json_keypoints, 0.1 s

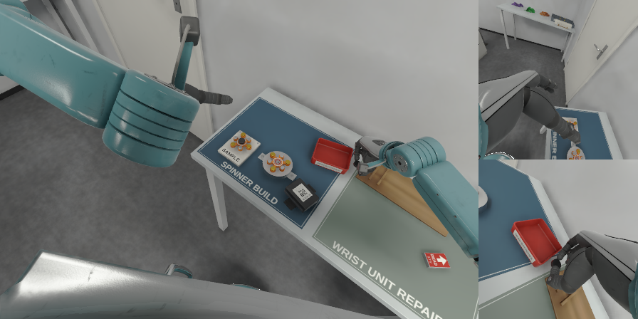R 537 -264 45, 0 0 -100, 100 9 0, 8, tips 18 30 107, 18 61 108, 7 44 66. L 420 143 336, 72 -36 -59, -23 -93 29, 96, tips 15 12 123, 21 -106 124, 4 -106 125. Base. Camera 114 12 626, 54 10 -83, 18 -98 0
{"right": {"points": [536.8, -264.5, 164.6, 522.6, -265.4, 44.6, 551.0, -262.8, 44.6], "thumb": [17.5, 29.5, 107.1], "index": [18.1, 61.5, 108.3], "middle": [6.6, 44.5, 66.3]}, "left": {"points": [333.0, 186.3, 406.7, 406.4, 89.0, 352.7, 433.3, 196.8, 319.5], "thumb": [15.2, 11.9, 123.1], "index": [21.2, -105.6, 124.2], "middle": [4.1, -106.2, 125.3]}, "base": [0.0, 0.0, 0.000]}

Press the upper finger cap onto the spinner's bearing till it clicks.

{"right": {"points": [532.4, -217.1, 164.8, 520.2, -218.2, 44.8, 544.8, -215.4, 44.8], "thumb": [17.1, 30.9, 105.9], "index": [18.0, 57.2, 106.4], "middle": [6.6, 44.3, 65.9]}, "left": {"points": [333.1, 186.4, 406.9, 406.4, 89.1, 352.9, 433.3, 196.9, 319.7]}, "base": [-0.1, -0.1, 0.000]}
